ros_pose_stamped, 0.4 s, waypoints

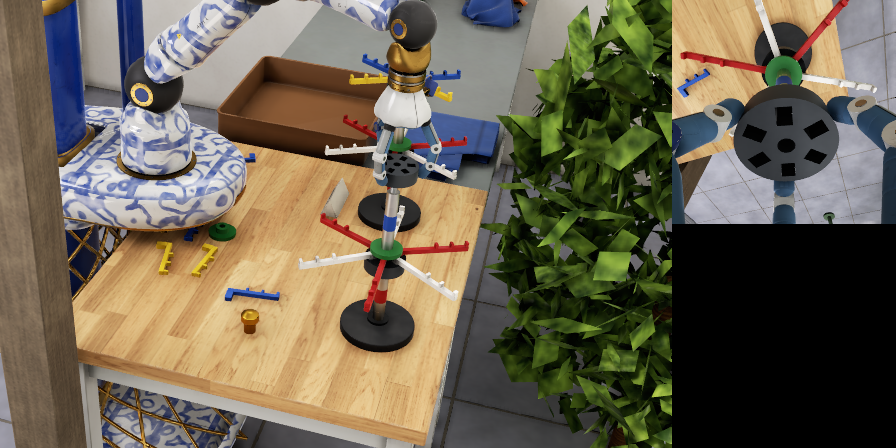R 576 -167 348, 1 -1 -100, 67 -74 1, 69, tips 0 -41 147, 38 22 148, -37 22 148. Base. Camera 794 -1543 1132, -19 82 -55, 96 27 7
pose: {position: {x: 0.5757, y: -0.1673, z: 0.3479}, orientation: {x: 0.934, y: 0.358, z: 0.001, w: 0.006}}
gripper: {position: 0.0689}
thumb: {thumb_x: 0.0000, thumb_y: -0.0409, thumb_z: 0.1465}
index: {index_x: 0.0376, index_y: 0.0220, index_z: 0.1477}
middle: {middle_x: -0.0371, middle_y: 0.0215, middle_z: 0.1475}
base: {forward: 0.0000, left: 0.0000, turn_left: 0.000}

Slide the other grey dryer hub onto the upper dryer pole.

pose: {position: {x: 0.5749, y: -0.1672, z: 0.3286}, orientation: {x: 0.934, y: 0.358, z: 0.001, w: 0.006}}
gripper: {position: 0.0540}
thumb: {thumb_x: 0.0000, thumb_y: -0.0338, thumb_z: 0.1451}
index: {index_x: 0.0301, index_y: 0.0173, index_z: 0.1460}
middle: {middle_x: -0.0292, middle_y: 0.0167, middle_z: 0.1462}
base: {forward: 0.0001, left: 0.0000, turn_left: 0.000}
